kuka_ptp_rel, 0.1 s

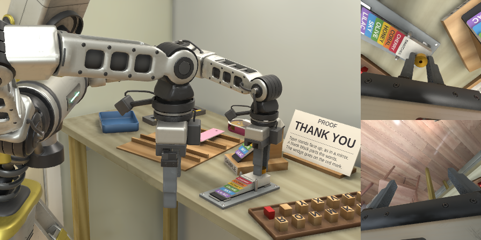R joints -10 129 21 116 -52 80 -147, 351 -306 205, 0 0 -100, 0 100 0, 110. L joints 95 25 -100 72 -83 84 -164, 542 141 48, 0 0 -100, 49 87 0, 25. Torso joints 311. Base. Camera 411 -1167 608, -5 95 -32, 100 6 1

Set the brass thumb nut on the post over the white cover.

L: GRIP(20.1)
